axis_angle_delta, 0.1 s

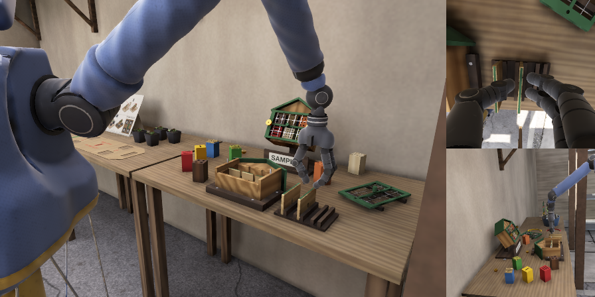R 256 -858 115, -1 0 -100, -54 -84 0, 19, tips 0 -22 176, 15 20 178, -15 20 178. Base. Camera -648 -688 480, 95 12 -28, 13 -99 -1

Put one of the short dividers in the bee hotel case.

position: -0.1 0.1 -0.8; gripper: 1.9; thumb: 0.0 0.0 0.0; index: 0.0 0.0 0.0; middle: 0.0 0.0 0.0
base: 0.0 0.0 0.0
